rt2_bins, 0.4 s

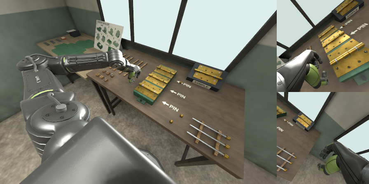R 396 -315 1118, 0 0 -100, 100 0 0, 22, tips 15 28 124, 23 65 125, 6 65 125, -10 40 66, -21 39 59. L 429 335 906, 1 -3 -100, -100 -2 -1, 16, tips 17 -25 106, 17 -69 108, 6 -43 74, -10 -41 65, -22 -39 59. Base. Head 37 50. Camera 82 46 1319, 51 39 -77, 60 -80 0

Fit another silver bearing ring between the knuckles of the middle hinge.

0 128 128 128 128 128 128 196 128 128 128 128 128 128 128 128 128 128 128 128 128 128 128 107 196 127 129 129 128 212 128 128 128 128 128 128 128 128 128 128 128 128 128 128 128 128 128 128 128 128
